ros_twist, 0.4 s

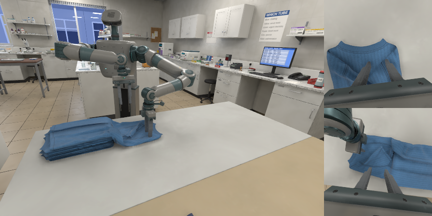R 470 241 197, 14 10 -98, 57 -82 0, 47. L 509 403 17, 1 0 -100, 83 56 1, 54. Base. Camera 1359 625 555, -91 -15 -38, -18 98 4

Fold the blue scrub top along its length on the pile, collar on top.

right_twist: {linear: {x: 0.001, y: 0.001, z: -0.008}, angular: {x: 0.00, y: 0.00, z: 0.00}}
right_gripper: {position: 0.050}
left_twist: {linear: {x: 0.003, y: -0.001, z: 0.071}, angular: {x: 0.00, y: 0.00, z: -0.13}}
left_gripper: {position: 0.050}
cmd_vel: {linear: {x: 0.000, y: 0.000}, angular: {z: 0.000}}
